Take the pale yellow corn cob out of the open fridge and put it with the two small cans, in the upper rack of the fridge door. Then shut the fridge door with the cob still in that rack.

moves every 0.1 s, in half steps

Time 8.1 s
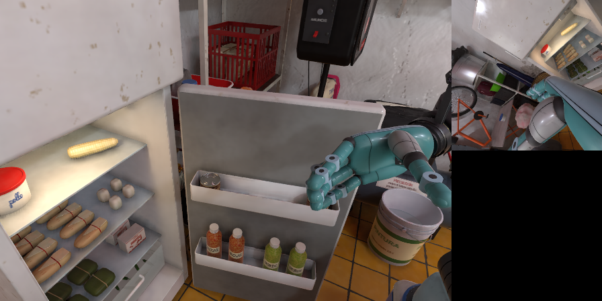C533 R546559314458506409413527542114t518487647i525624648m505625649r485625645l467623622e702556321

hold
Rt508504502i500504499m500501500
Rt544531501i502518492m500511498r500505499l500501500
Rt569567484i504534480m500527495r498514495l497505497
Rt560597460i506540471m500541486r496535482l492511492
Rt513604444i505529476m501543476r495535480l488519484
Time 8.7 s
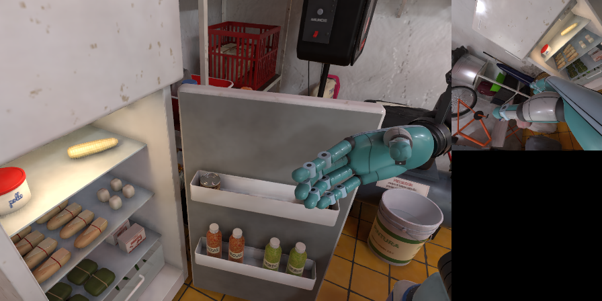C533 R546559314458506409413527542087t587548634i529654632m505652644r483641639l464627620e702556321

Rt480575455i503515485m501524484r496529479l489519482
Rt479536478m500512489r498515486
Rt486511495i501504496m500507493
Rt493504499i501505494m500501499r500502498l499503496
Rt494503499m500486512r500501499
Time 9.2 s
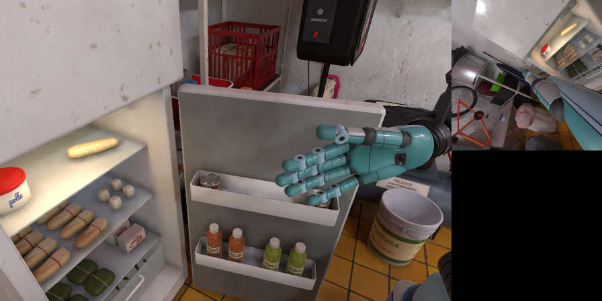C533 R546559314458506410413527542035t570621590i532668619m505681623r479672616l453644605e702556321

Ri500505494m499486513
Ri500505494m499485512
Ri500504494m499484510
Ri500501498m499484510
Ri500501499m500484509
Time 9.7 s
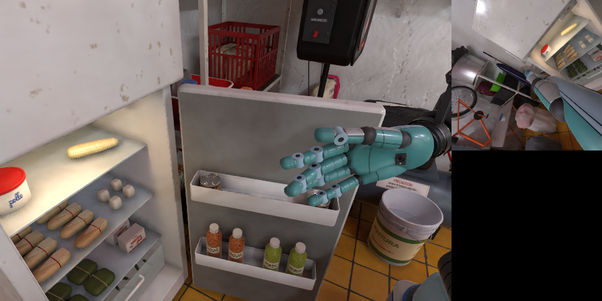C533 R546559314458506409413527542022t566623589i532671615m504655643r479672616l454642606e702556321

Ri501503496m500483507
Rm500483507
Ri500502498m500483506
Rm500482504
hold
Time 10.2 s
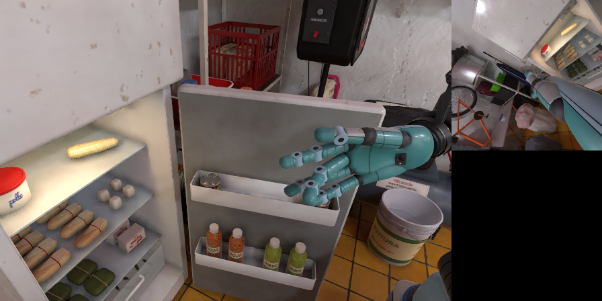C533 R546559314458506409413527542010t566623589i532674612m504628654r479672616l454642606e702556321

Ri500498502m500491501
Ri500497503m500493500
Rm500494499
R497504503501500498500i500499501m500495499
R480520514505504493500m500495499
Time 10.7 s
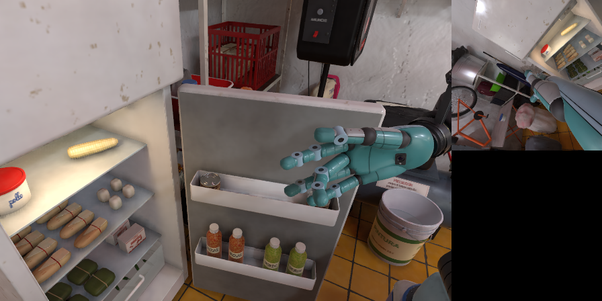C533 R546559314458506409413527542002t566623589i532671615m504615654r479672616l454642606e702556321

R460540528507508486500m500495499
R440558542512510479500m500495498
R430572553515512476500m500495498
R424582562518514473500m500495498
R422588570520516473500m500495498
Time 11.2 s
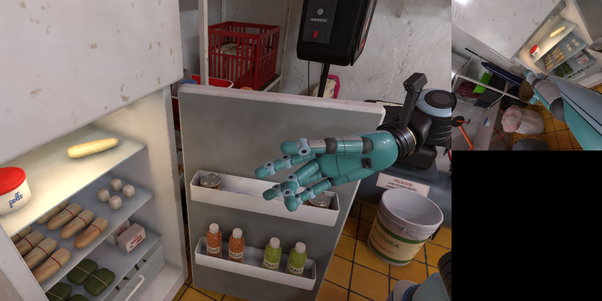C533 R535571322454519413420534550000t566623589i532671615m504607651r479672616l454642606e691549324

R423590572523516472500m501495498
R424592575524516475500
R425592577526514475500
R429592579526514475500
R430592581528514476500
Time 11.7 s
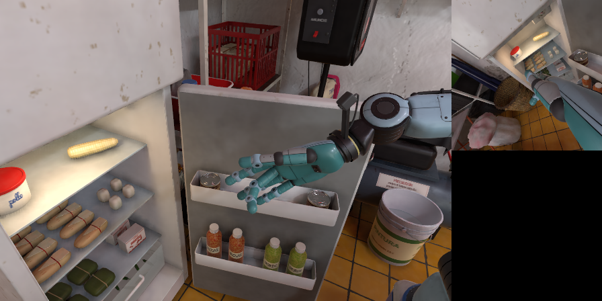C533 R519591338451541423433538563000t566623589i532671615m505602649r479672616l454642606e672541329

R431592584529512479500
R433590584530512481500
R433590586530510481500
R434586589531508484500
R433586591533508484500
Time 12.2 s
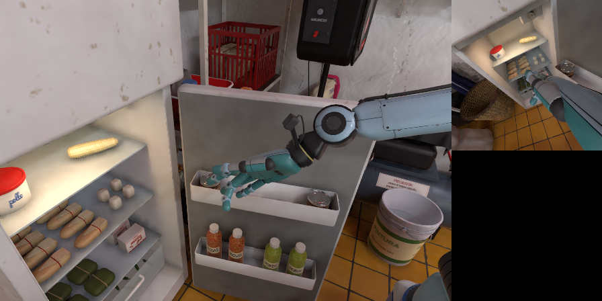C533 R506610355454562437443533575000t566623589i532671615m505602649r479672616l454643606e652537336

R431584590534506487500
R429584589536504488500
R427582591538500490500
R423578589539498493500
R416572586539494497500
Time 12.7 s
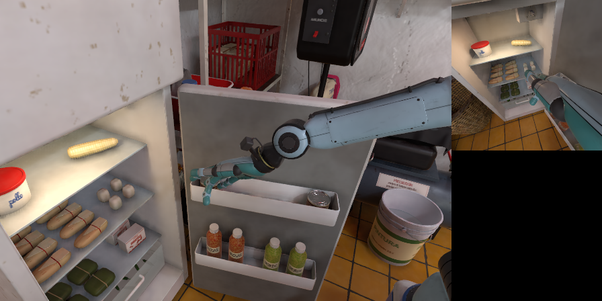C533 R492627374459579455446518582000t566623589i532671615m505602649r479672616l454643606e630538343

R407564581541490504500
R394550575542484513500
R384536567541482521500
R377522564543480528500
R375512563546478532500
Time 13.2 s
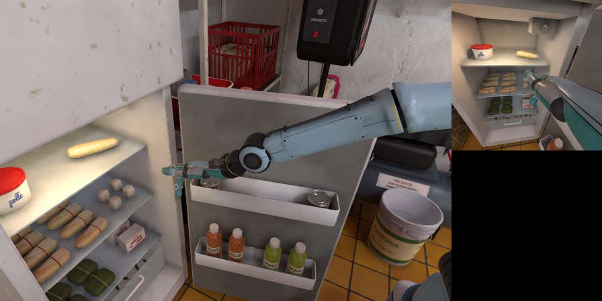C533 R470637390456586474437491577000t566623589i532671615m505602649r479672616l454643606e609545351

R376502566552480534500e411548536
R381494570557482536500
R393488585562490533500
R407486594566500528500
R425480602567510522500
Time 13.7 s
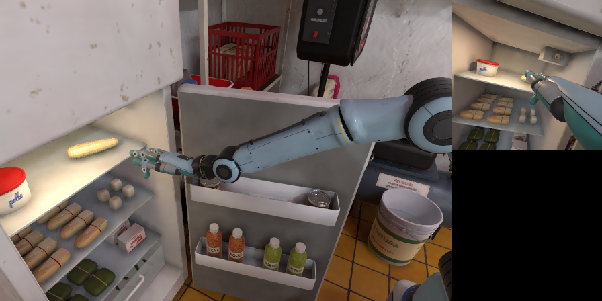C533 R446636405440580501435451558000t566623589i532671615m505602649r479672616l454643606e591554358

R443476605566516517500
R460472600562522512500
R470474594554524509500
R467478580542522507500
R464484564530516506500
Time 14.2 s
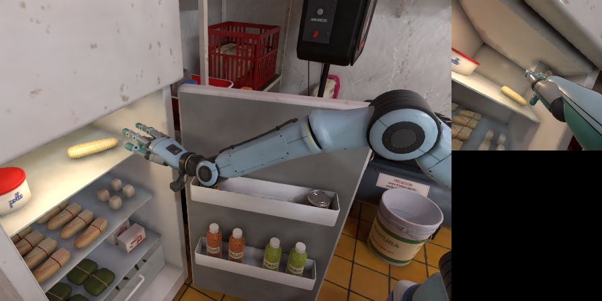C533 R436631426436567538446426540000t566623589i532671615m505602649r479672616l454643606e580562363

R471488540
hold
hold
R497498501502502501500
hold
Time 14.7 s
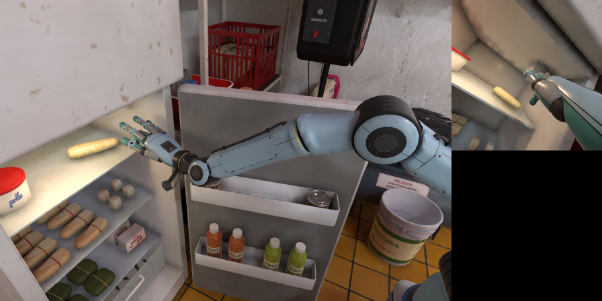C533 R433630432437563545449422537000t566623589i532671615m505602649r479672616l454643606e576565364

hold
hold
R497500503498500499500
R471504515494500494500
R444508533491500488500
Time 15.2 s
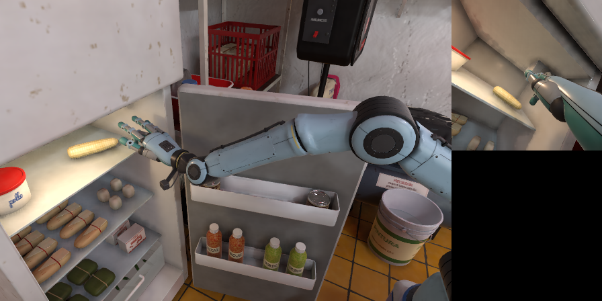C533 R430630433438565545448424538000t566623589i532671615m505602649r479672616l454643606e575565365

R423510549491502488500
R417508559493502491500
R415504565498504495500
R416502567
R415502569500504500500
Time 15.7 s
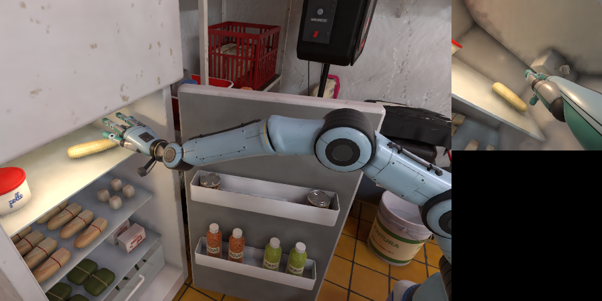C533 R414632445443570543444429542000t566623589i532671615m505602649r479672616l454643606e562575371

R415502569
R417502566501504503500
R423504561
R439510550502502501500
R457520538500502500500
